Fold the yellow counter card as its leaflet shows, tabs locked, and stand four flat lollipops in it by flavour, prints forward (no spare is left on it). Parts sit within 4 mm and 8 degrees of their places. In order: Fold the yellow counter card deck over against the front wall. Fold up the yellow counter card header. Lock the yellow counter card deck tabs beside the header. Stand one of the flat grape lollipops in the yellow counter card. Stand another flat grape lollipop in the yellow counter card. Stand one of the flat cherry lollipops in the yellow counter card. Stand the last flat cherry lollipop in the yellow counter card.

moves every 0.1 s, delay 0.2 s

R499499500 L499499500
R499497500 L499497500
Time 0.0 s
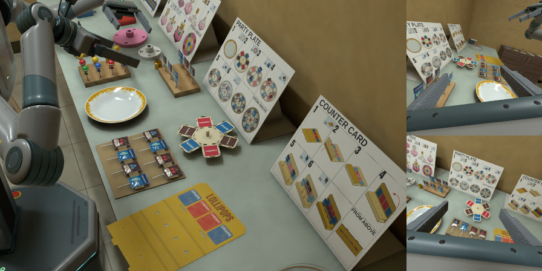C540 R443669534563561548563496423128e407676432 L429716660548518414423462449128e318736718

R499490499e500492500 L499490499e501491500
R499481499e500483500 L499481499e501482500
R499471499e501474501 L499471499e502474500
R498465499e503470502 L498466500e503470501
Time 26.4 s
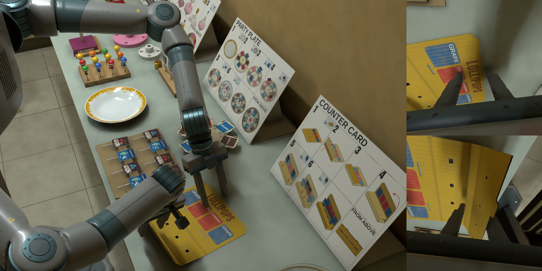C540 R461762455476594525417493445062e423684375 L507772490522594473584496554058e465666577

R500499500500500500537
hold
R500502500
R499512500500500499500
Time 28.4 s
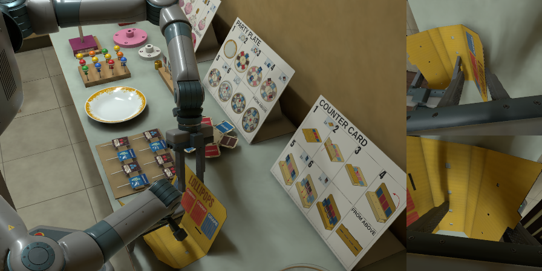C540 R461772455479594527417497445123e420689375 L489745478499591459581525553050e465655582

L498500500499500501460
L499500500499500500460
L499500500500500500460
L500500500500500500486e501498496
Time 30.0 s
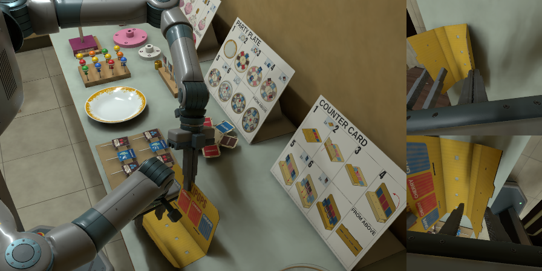C540 R460751454484594530416503445051e419679369 L488746477495589455580531552001e465658584

R446509467502500498500
R450528470502500498500
R473536485502500498500
R500533501502500498505e495515501
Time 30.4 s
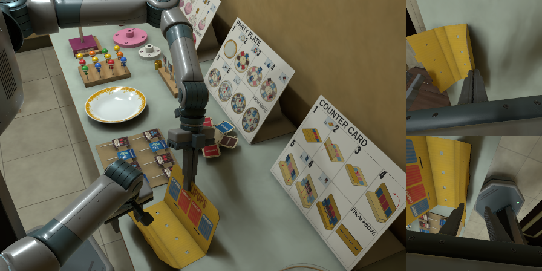C540 R446746445488594532416508446051e406675356 L488746477495589456580531552001e465658584

R526512517502500497500
R542493528502499496510
R551487533503500495500
R553495534503500495500
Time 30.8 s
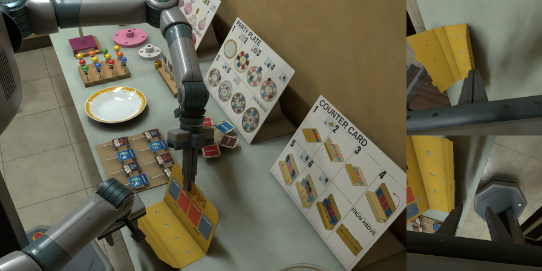C540 R445754445490593535417511446060e401680353 L487746477495589456580530552001e465658584

R548511531503500495500
R541524526503500494500
R529532519503500495500
R518532512
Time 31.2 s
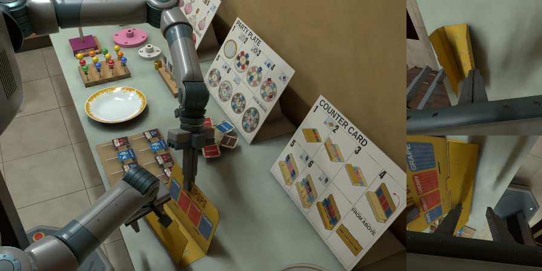C540 R462754456495592538418517446061e412682363 L488746477495589456580531552001e465658583

R508526506501501497500
R504518503
R505511503e504504506
R509506506500500500500e509501510 L497508500
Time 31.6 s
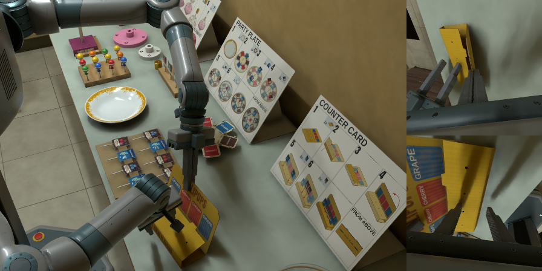C540 R468763460499592540418522446061e415688368 L488746477495589455580531552001e465658584

R511503507 L495508498503500496500
R512501507 L492507497505500493500
R509502506 L490506495506500491500
L489506494506501490500
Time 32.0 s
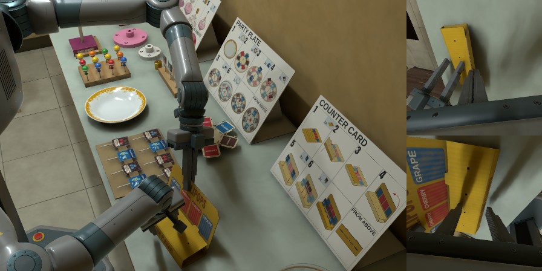C540 R471764461499592540419523447059e416689370 L487746477496590456580529553001e465657583

R503506503
R502508502 L494508497503501495500
R502509502
R502510502
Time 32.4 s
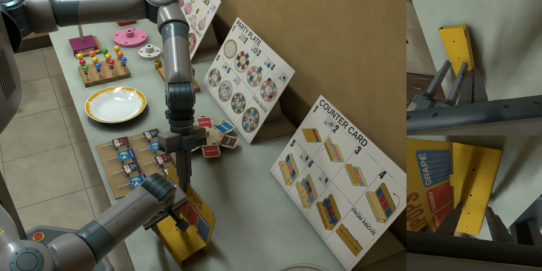C540 R472764462499591540419523447059e418688371 L485745476504592461582519554001e466652579

R502511502
R502513502 L498509500
R502514502
L497509500
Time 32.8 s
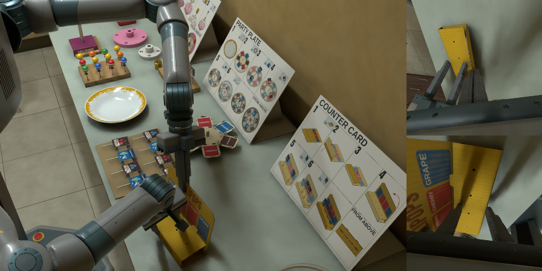C540 R471764462500591541419524447059e417689371 L485745476505592462582518554001e466652579

R502513502 L494508497503501495500
R503511503 L490508495506501491500
R504509503 L486508493508501488500
R506508504 L485508492508501487500
